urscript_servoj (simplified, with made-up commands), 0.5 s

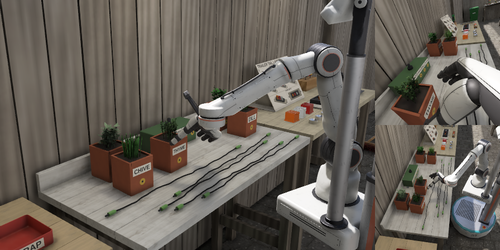R joints -70 12 107 -87 94 151, 464 409 1010, 69 26 -67, 36 -93 0, 136, tips 21 -13 176, 30 146 178, 6 146 178, -18 147 173, -40 145 147. Torso joints 410. Base. Camera -813 1206 1573, 80 -50 -33, -53 -85 0
servoj([-1.2246, 0.2074, 1.8727, -1.5219, 1.6377, 2.6287])
rq_move(0)
set_thumb([0.021, -0.013, 0.176])
set_index([0.030, 0.146, 0.178])
set_middle([0.006, 0.146, 0.178])
set_ring([-0.018, 0.147, 0.173])
set_little([-0.040, 0.145, 0.147])
set_torso([0.410])
set_base([0.000, 0.000, 0.0000])

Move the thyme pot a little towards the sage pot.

servoj([-1.2040, 0.1958, 1.9275, -1.5185, 1.5891, 2.6768])
set_index([0.030, 0.147, 0.178])
